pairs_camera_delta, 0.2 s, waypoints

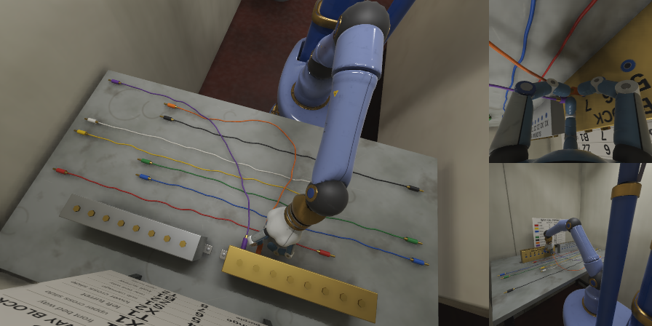R 50 206 586, -40 58 71, -15 72 -67, 15, tips 0 -9 130, 16 11 129, -16 9 130. Base. Camera 676, 2 -35 -94

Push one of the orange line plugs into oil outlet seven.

position x=+3 y=-12 z=-5 rotation rx=+0.0 ry=+0.1 rz=+0.0 grip=+13 thumb thumb_x=+0 thumb_y=-11 thumb_z=+3 index index_x=+2 index_y=+0 index_z=+3 middle middle_x=-3 middle_y=+2 middle_z=+3 | base forward=+0 left=+0 turn_left=+0.0
